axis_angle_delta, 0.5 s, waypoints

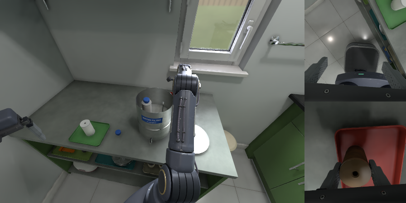R 402 -663 78, 0 0 -100, 63 -78 0, 54. L 429 121 312, 0 0 -100, 0 -100 0, 110. Base. Head -43 42. Camera 34 -58 653, 55 -50 -67, -68 -74 0

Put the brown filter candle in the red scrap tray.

right position: 0.0 0.0 -0.2; rotation: -0.68 -0.73 0.02 0.4; gripper: 6.7
left position: 0.0 0.1 0.0
base: 0.0 0.0 0.0
head: 0.8 -0.1
